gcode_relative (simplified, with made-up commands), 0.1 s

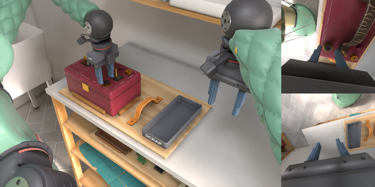R 503 -381 311, 0 0 -100, -16 99 0, 50. L 467 75 168, 0 0 -100, 99 16 0, 44. Camera 61 -595 708, 51 59 -63, 75 -66 -1

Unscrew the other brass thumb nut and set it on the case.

T2 G91 G1 X0.3 Y1.7 Z11.6 A0.0 B0.0 C-1.5 S43.7
